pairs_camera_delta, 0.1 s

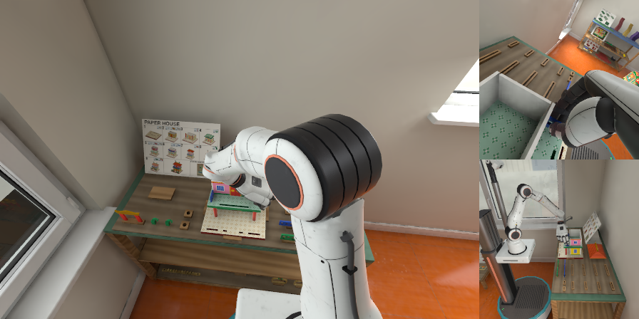R 77 157 829, 3 58 81, 100 4 -6, 0, tips 21 55 176, 33 77 178, 10 76 178, -14 61 79, -31 59 72. Base. Camera 1615, 0 -72 -70

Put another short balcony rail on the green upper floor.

position x=+0 y=+3 z=+3 grip=-1 thumb thumb_x=+0 thumb_y=+18 thumb_z=-6 index index_x=-2 index_y=-9 index_z=-4 middle middle_x=-2 middle_y=-10 middle_z=-5 ring ring_x=+0 ring_y=+0 ring_z=+0 little little_x=+1 little_y=+0 little_z=+0 | base forward=+0 left=+0 turn_left=+0.0
